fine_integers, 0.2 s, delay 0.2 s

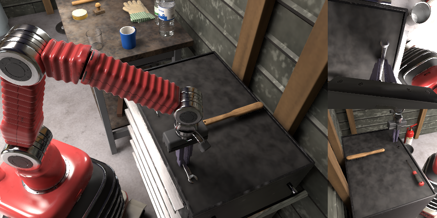R 187 -488 15, 0 0 -100, -71 71 0, 13. Camera -273 -611 806, 61 26 -75, 38 -92 0
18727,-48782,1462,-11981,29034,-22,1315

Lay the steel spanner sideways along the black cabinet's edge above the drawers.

18757,-48758,1305,-11883,29061,-7,2615
